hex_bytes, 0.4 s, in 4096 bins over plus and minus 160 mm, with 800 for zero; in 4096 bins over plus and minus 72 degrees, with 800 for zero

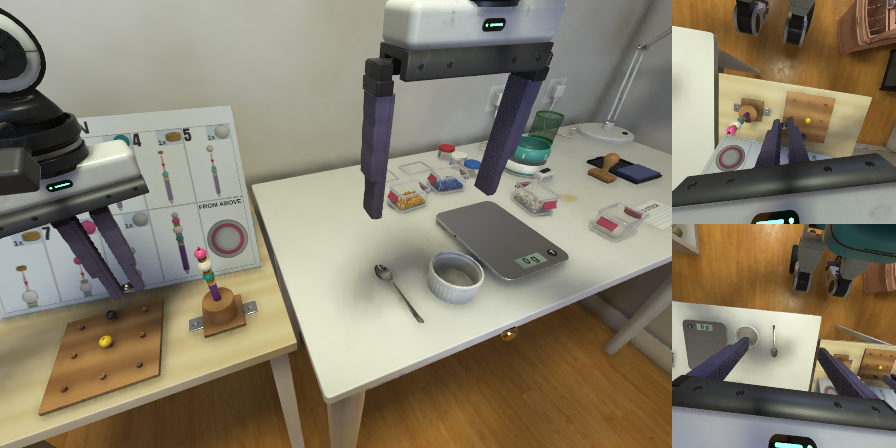R 103 174 280, 0 100 0, -95 0 -32, 128. L -264 295 260, 0 100 0, -78 0 -63, 12. Base. Camera 1196, 0 61 79, 100 0 0

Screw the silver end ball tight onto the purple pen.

8008008008008008000008216916D38047F9649ED1800800800
